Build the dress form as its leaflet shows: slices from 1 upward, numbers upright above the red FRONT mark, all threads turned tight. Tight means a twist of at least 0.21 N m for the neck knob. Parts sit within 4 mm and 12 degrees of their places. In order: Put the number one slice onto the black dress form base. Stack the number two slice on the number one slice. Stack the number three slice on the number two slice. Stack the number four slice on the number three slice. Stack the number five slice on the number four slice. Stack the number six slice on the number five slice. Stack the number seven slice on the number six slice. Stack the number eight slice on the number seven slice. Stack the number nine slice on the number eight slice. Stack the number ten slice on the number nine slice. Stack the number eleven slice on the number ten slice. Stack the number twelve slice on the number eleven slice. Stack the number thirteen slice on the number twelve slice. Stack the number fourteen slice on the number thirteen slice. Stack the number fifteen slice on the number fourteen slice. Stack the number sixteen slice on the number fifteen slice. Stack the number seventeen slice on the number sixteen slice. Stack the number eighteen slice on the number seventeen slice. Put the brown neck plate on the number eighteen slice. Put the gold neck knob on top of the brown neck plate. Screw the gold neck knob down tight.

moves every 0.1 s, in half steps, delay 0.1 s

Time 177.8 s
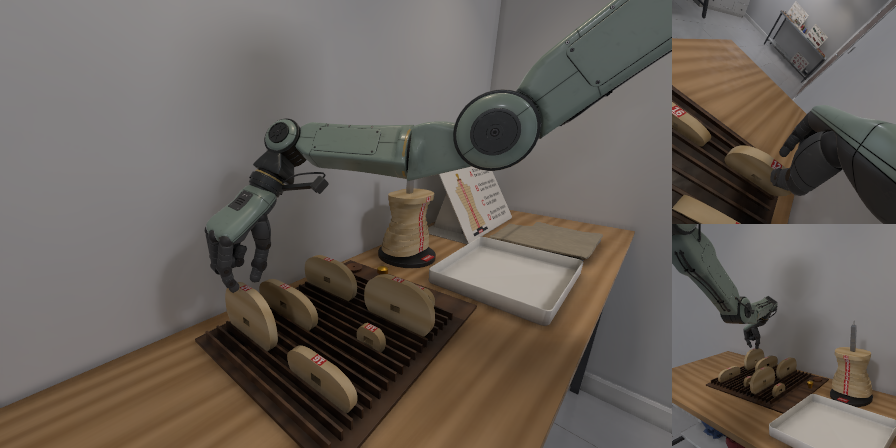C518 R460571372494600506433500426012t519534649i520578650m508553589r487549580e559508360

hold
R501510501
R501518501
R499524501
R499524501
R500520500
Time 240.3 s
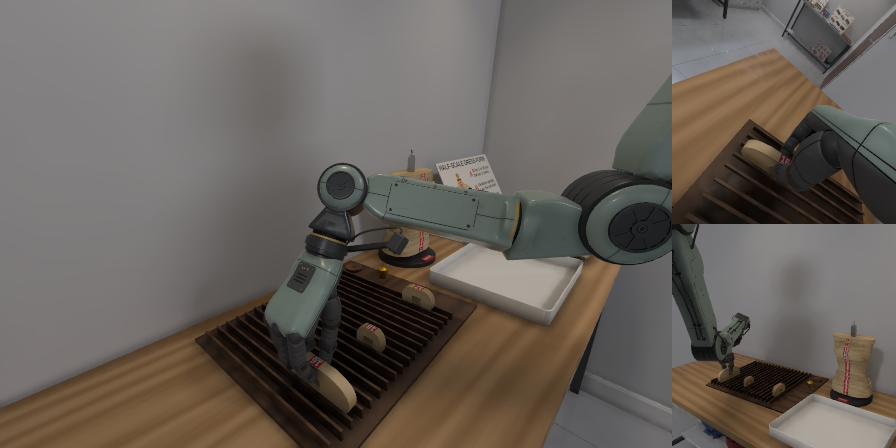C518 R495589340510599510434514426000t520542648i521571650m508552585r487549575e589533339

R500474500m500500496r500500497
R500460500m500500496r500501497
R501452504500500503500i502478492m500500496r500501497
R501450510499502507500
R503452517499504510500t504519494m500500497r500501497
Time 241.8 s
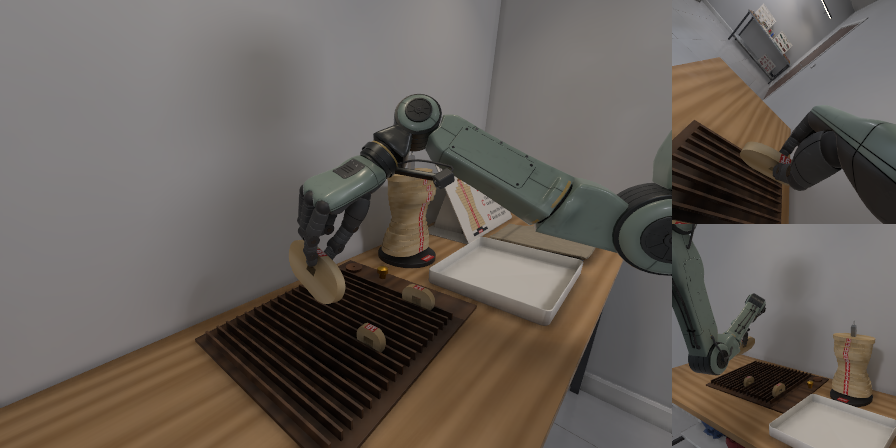C518 R497553362466594508423476441001t519542649i521571650m508553576r487551568e605537341

R515452561497516531500
R517454562498516533500
R519454565498518533500
R521456567498518533500
R524456569500518531500
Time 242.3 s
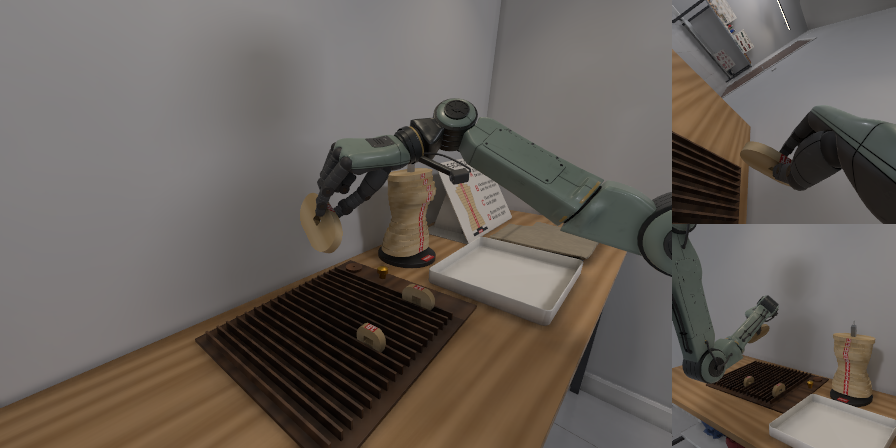C518 R500539379440579512426451454001t519542649i521571650m508553576r487551568e615539339

R525458571498520530500
R528460574497520531500
R531462577497520531500
R533462577498522530500
R536464577498524530500
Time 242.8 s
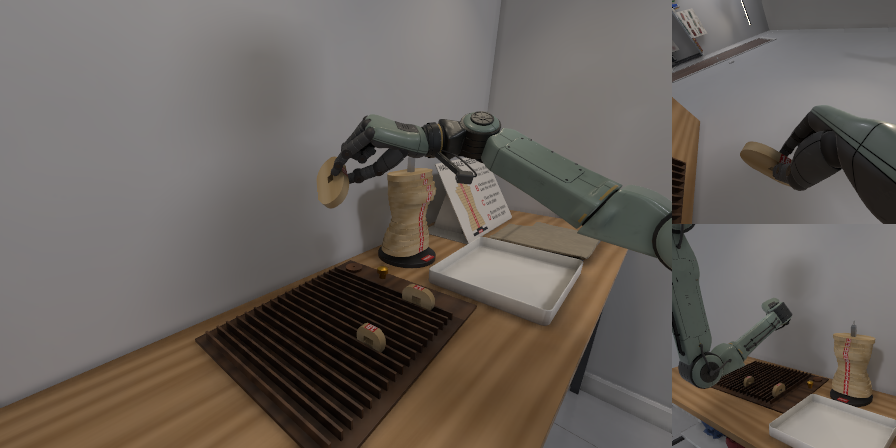C518 R507526400423560523436430469001t519542649i521571650m508553576r487551568e620540337

R539468579498524530500
R543472581497524528500t505520493i504480492m500501499r500501499
R547474582497524528500
R553478582497526528500
R556480582496526527500
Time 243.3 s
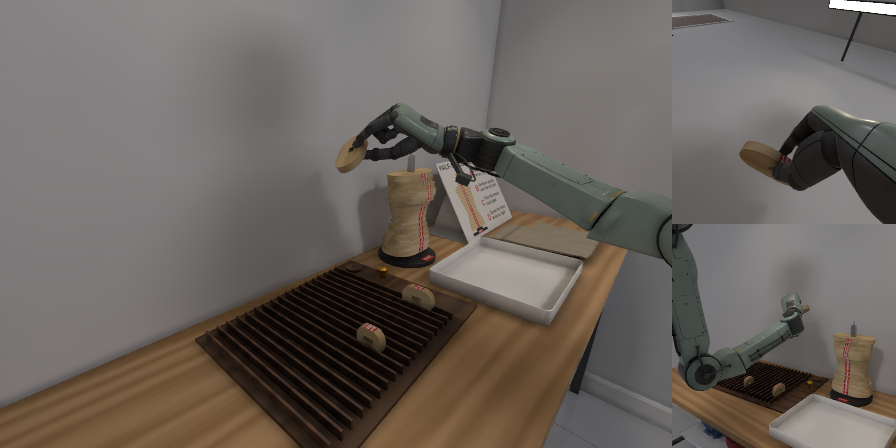C518 R521516426417536542455412485001t520542649i523571650m508554576r487552567e623540337

R557484581494526525500
R560488581493526524500
R566492581494526523500
R569496578496526521500
R570500577494524520500
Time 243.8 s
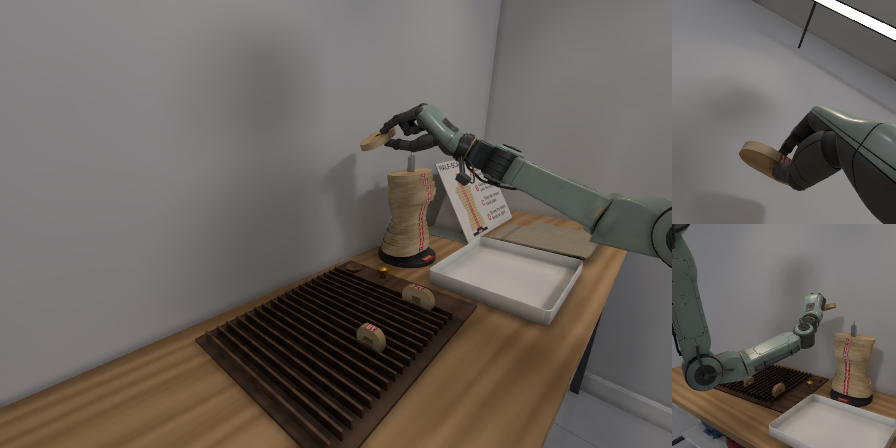C518 R537512447421522557472404498001t520542649i523571650m508554576r487552567e623540339

R572506573493520518500
R570510568493518516500
R566516561494516511500
R553520548496512510500
R539522534496508507500
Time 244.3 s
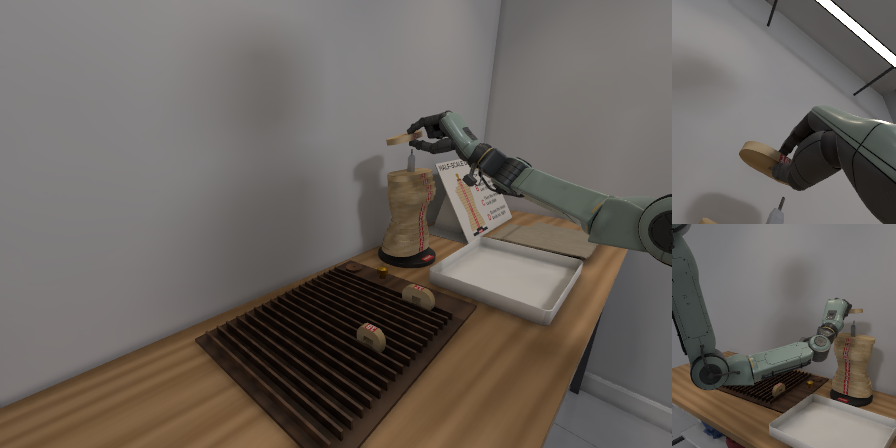C518 R557515466429515569487401508001t520542649i523571650m508554576r487552567e623539343

R524518521496506504500
R511510511
R504504504
hold
hold
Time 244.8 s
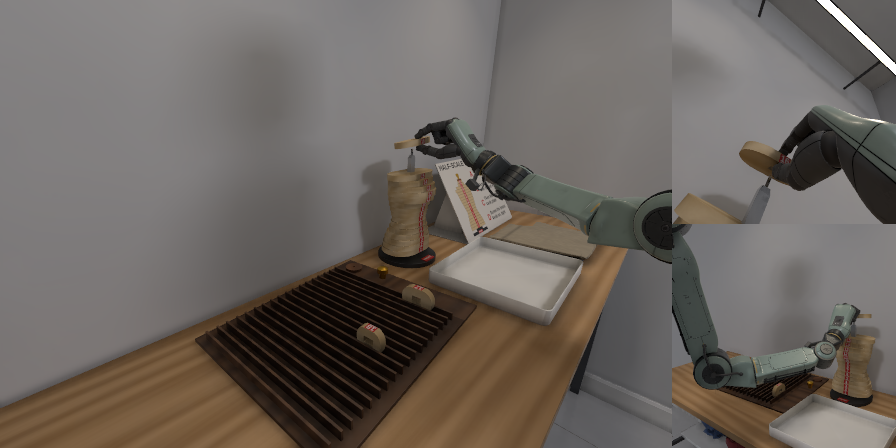C518 R562518470431514571490401510001t520542649i523571650m508554576r487552567e624539346

hold
R499506499503502509500
R497512500506502517500
R497514500506502520500
R499514501504502518500t505520493
R500520503
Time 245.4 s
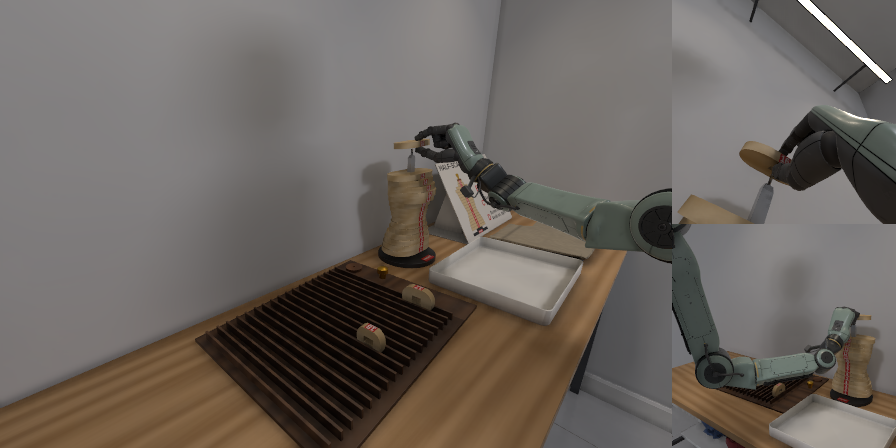C518 R561520470431504572502400507001t520542649i523571650m508554576r487552567e622539348

R500524500
R500526500501500501500
R500528500
R500524500
R500520500
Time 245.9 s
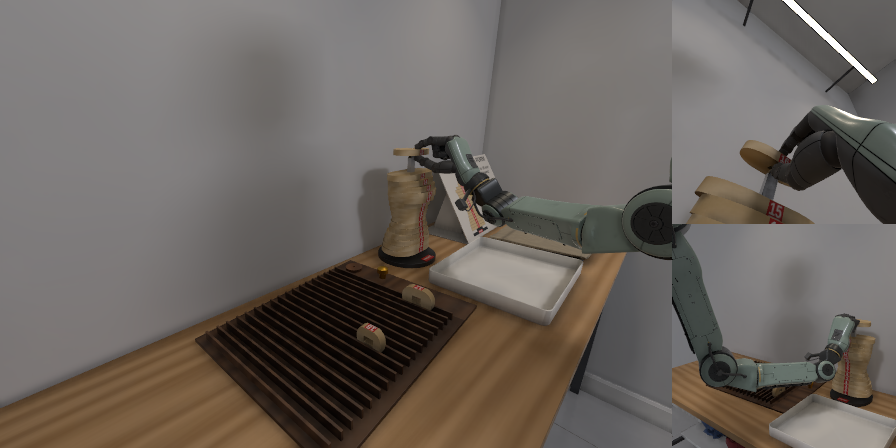C518 R562526470431500573506400506002t521542649i523571650m508554576r487552567e622538349

R500512500499500499500
hold
hold
hold
Rt502510497i500489497
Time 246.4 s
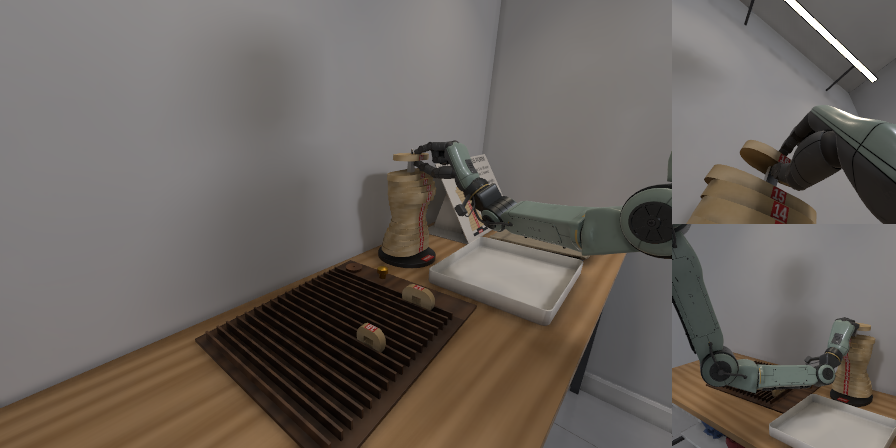C518 R562529471431501573505400506002t521542649i523571650m508554576r487552567e622538350

Rt500499500i500499500
Ri500501500
hold
Rt500500499i500501500
hold
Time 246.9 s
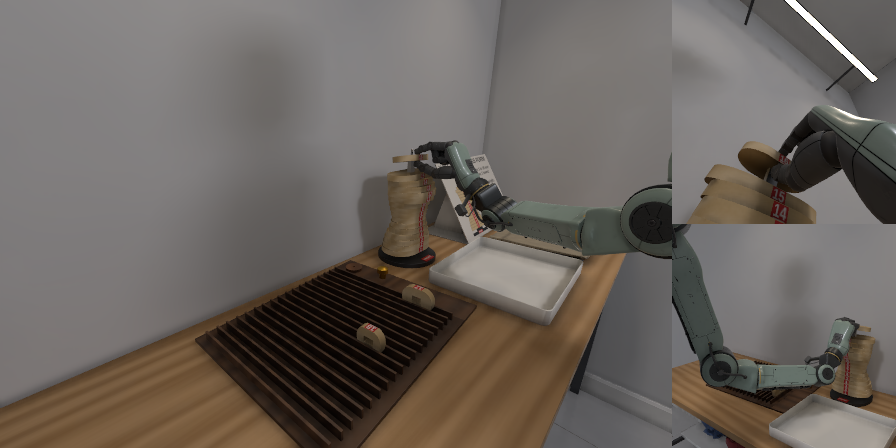C518 R562529470431501573505400506005t521540649i522573651m508554575r487552567e622538350

Rt500495500i500505500m500500501r500500501
Rt500493500i499505499m500499506r500498505
Rt500495500m500499507r500499506
Rt499499500m500500507r500499506
Ri499500500m500500504r500499506
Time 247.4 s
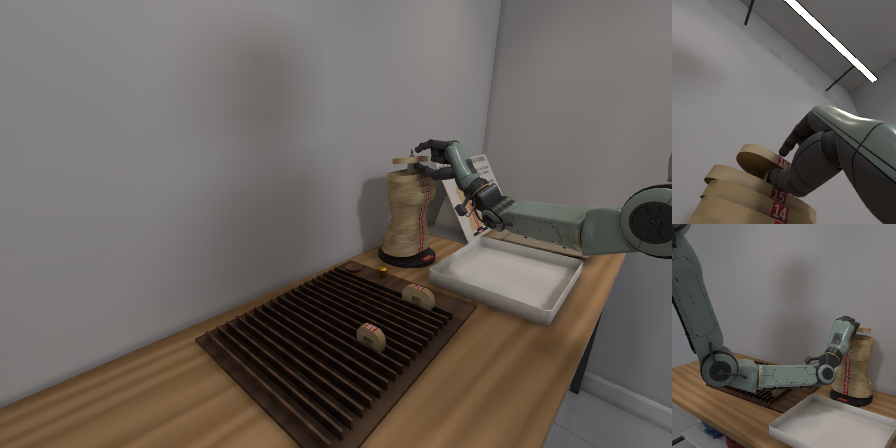C518 R562529470431501573505400506013t520534648i521578650m508553583r487551573e622538350

R500502500r500498505
Rm499500503r500498504
Rt499500500
R501502499m500500503r500500502
R506504494m500500502
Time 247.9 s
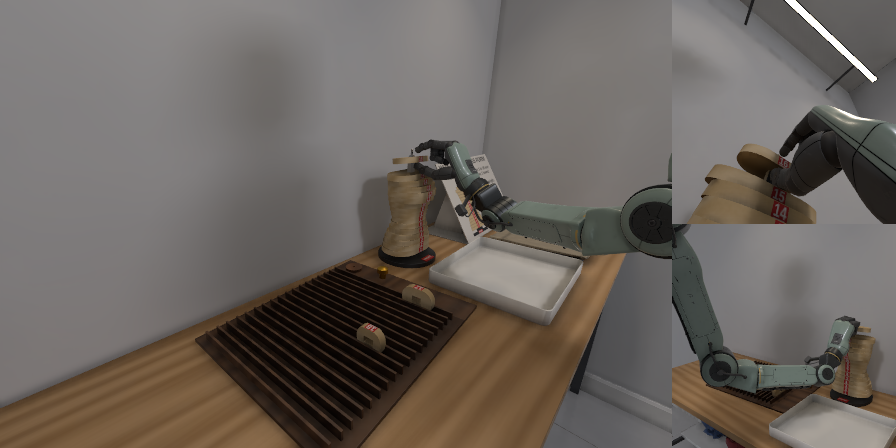C518 R562529470431501573505400506012t520535649i521578650m508553587r487548579e622538350

R510506490m500500502
R510506487
R510506487m500499502
R510506490
R510506490
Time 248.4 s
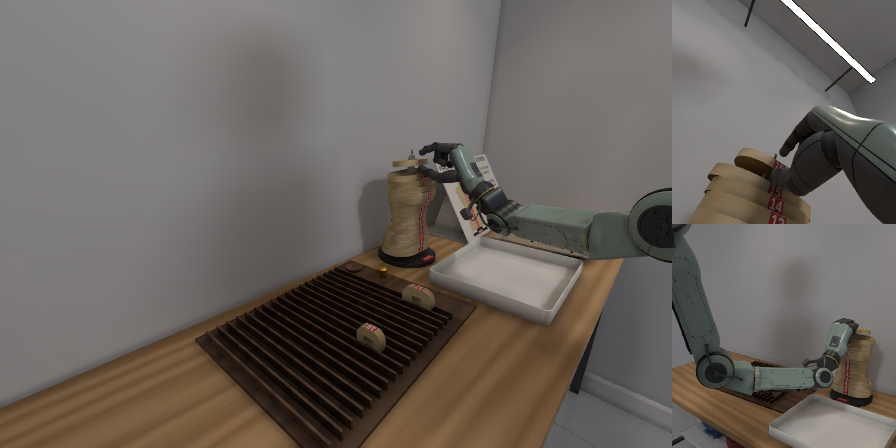C518 R564531468431501573505400506012t519535649i521578650m508552589r487549580e623539347

R510506490
R513504487
R519500482
R516498482
R507498490
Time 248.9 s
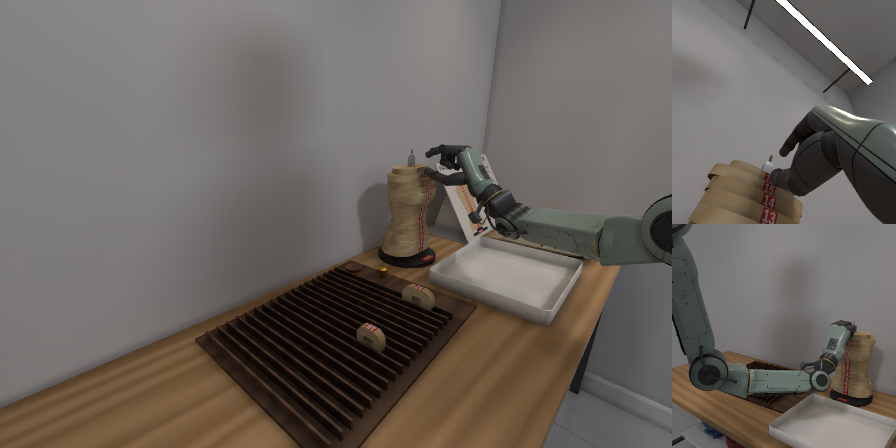C518 R568532463431501573505400506012t519534649i521578650m508552590r487549580e624539342

hold
hold
R501500499499494487500t500498500i499502500
R503500492495488475500t500494500i499505500
R503502486492488469500t500491500i499509500
